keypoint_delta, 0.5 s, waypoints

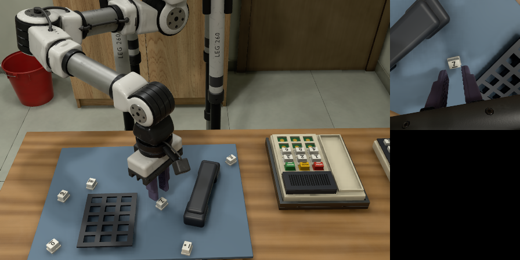R -79 669 605, 0 100 0, -61 0 -79, 22. Base. Camera 725, 0 64 77, 100 0 0

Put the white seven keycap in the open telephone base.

R504528496508501509493501491 B500500500
